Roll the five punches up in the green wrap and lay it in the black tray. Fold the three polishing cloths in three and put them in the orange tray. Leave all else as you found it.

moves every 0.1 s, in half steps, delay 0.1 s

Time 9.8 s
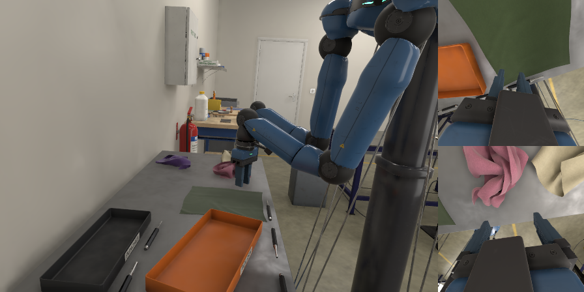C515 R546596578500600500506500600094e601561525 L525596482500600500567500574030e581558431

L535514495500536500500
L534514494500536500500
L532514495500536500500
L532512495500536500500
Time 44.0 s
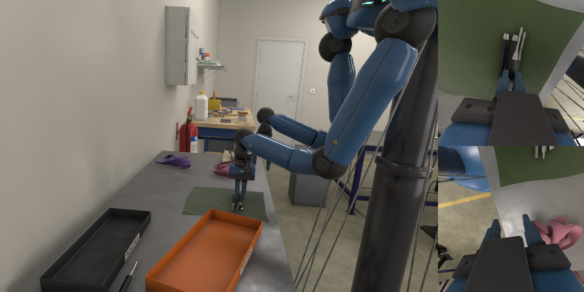C515 R549599540500600500400500508050e624559516 L524615494500600499600500492013e578557436

L500504500500500500506
hold
hold
hold
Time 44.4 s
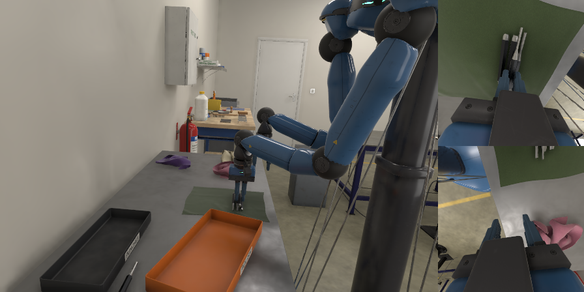C515 R549599540500600500400500508050e624559516 L524616494500600499600500492017e578557436

hold
L500500500
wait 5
L499462496
L496430493500500500508
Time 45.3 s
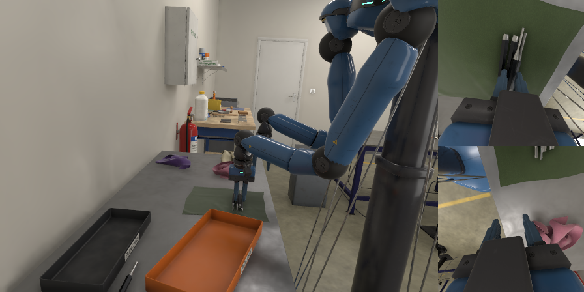C515 R549599540500600500400500508050e624559516 L524616494500600499600500492019e578557436

L493436487
L487460479
L477474467
L467478454
